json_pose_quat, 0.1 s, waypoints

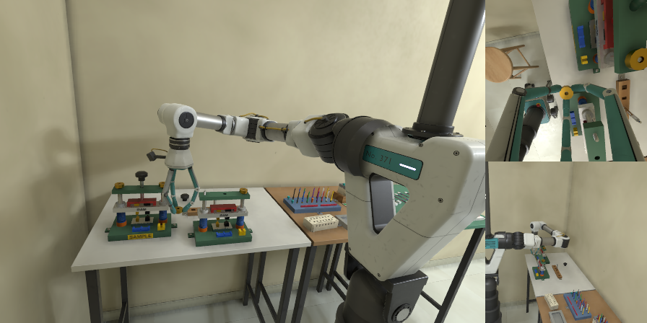R 420 -395 137, 0 0 -100, -65 -76 0, 23, tips 0 -17 199, 15 9 199, -16 10 199. Base. Camera 445 305 515, -30 -91 -28, -96 28 10
{"arm": {"position": [0.420, -0.395, 0.137], "rotation": [0.001, 0.938, -0.347, 0.002], "gripper": 0.023, "thumb": [0.000, -0.017, 0.199], "index": [0.015, 0.009, 0.199], "middle": [-0.016, 0.010, 0.199]}, "base": [0.000, 0.000, 0.000]}

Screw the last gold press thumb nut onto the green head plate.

{"arm": {"position": [0.400, -0.406, 0.166], "rotation": [0.003, 1.000, -0.020, 0.000], "gripper": 0.009, "thumb": [0.000, -0.006, 0.195], "index": [0.001, 0.002, 0.194], "middle": [0.000, -0.001, 0.193]}}
